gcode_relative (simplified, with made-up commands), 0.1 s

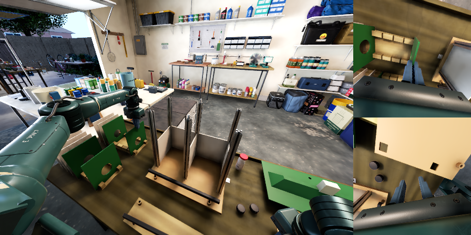R 284 -206 109, 1 0 -100, -89 -46 -1, 34. L 584 445 168, 0 0 -100, -9 -100 0, 3. Base. Head 19 31. Camera 114 30 571, 81 28 -51, 33 -94 0

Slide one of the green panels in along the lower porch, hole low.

T2 G91 G1 X0.0 Y-0.1 Z7.9 A0.0 B0.0 C0.0 S0.4
